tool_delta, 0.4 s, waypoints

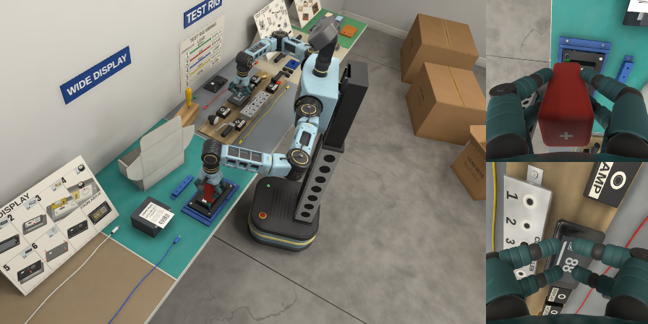R 113 1197 1566, 0 100 0, -98 0 20, 9, tips 19 -13 109, 19 12 109, -19 13 109, -19 -12 109. L -5 1102 836, 2 100 2, -91 1 41, 30, tips 19 23 129, 19 -24 130, -19 -25 131, -19 26 130. Base. Camera 1299, 8 74 67, 99 -11 0

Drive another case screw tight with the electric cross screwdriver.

R500500500500500500499t500500500i500500500m500500500r500500500 L499500495499501500485t499476490i501539479m500541478r500460479 B500500500
